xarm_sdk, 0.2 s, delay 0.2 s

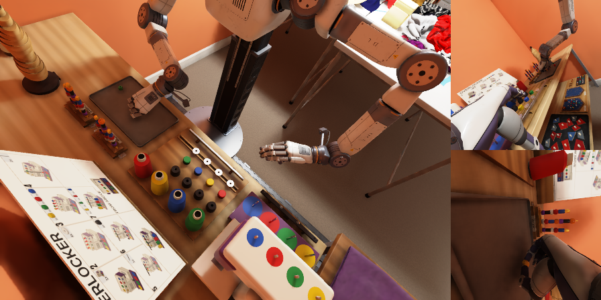R 474 -93 775, 21 -63 -75, 95 31 0, 2, tips 18 34 106, 18 58 108, 7 44 68, -10 41 61, -21 40 55. L 260 428 849, 34 -43 -84, -51 66 -54, 96, tips 15 12 123, 21 -106 124, 4 -106 125, -13 -107 122, -28 -104 102. Base. Camera 790 448 1550, -50 -19 -85, -65 73 22
right.set_servo_cartesian([474.4, -93.1, 775.0, 180.0, 41.3, 108.1])
right.set_gripper_position(18)
right.move_thumb(17.5, 33.5, 106.3)
right.move_index(18.4, 57.6, 107.7)
right.move_middle(6.5, 43.7, 68.4)
right.move_ring(-9.9, 40.8, 60.9)
right.move_little(-21.4, 40.5, 54.7)
left.set_servo_cartesian([260.2, 428.4, 849.0, -147.0, 0.3, -142.1])
left.set_gripper_position(850)
left.move_thumb(15.0, 12.0, 123.1)
left.move_index(21.1, -105.7, 124.2)
left.move_middle(4.0, -106.2, 125.3)
left.move_ring(-12.5, -106.9, 121.5)
left.move_little(-28.1, -104.4, 102.2)
base.move(0.0, 0.0, 0.0)

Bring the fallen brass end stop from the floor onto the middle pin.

right.set_servo_cartesian([473.2, -90.2, 772.2, 180.0, 23.2, 108.1])
right.set_gripper_position(0)
right.move_thumb(17.8, 34.8, 104.9)
right.move_index(18.8, 55.1, 106.5)
right.move_middle(6.5, 43.7, 68.7)
right.move_ring(-10.0, 41.0, 61.0)
right.move_little(-21.0, 40.5, 54.7)
left.set_servo_cartesian([260.1, 428.5, 848.9, -147.0, 0.3, -142.1])
